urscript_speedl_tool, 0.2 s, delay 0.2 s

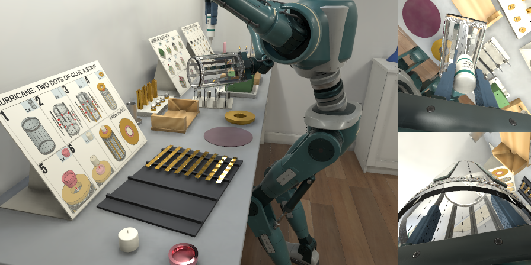R 83 273 1239, -90 1 -44, 22 88 -42, 82. L 43 93 1229, -1 100 -1, -44 0 90, 29. Base. Camera 459, 0 40 92, 100 0 0

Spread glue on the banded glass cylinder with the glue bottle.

speedl(in_tool([0.000, 0.000, 0.000, 0.00, 0.00, 0.00]), a=5) # right
rq_move(0) # right
speedl(in_tool([-0.064, -0.012, -0.003, 0.00, 0.00, 0.00]), a=5) # left
rq_move(194) # left
set_base([0.000, 0.000, 0.00])
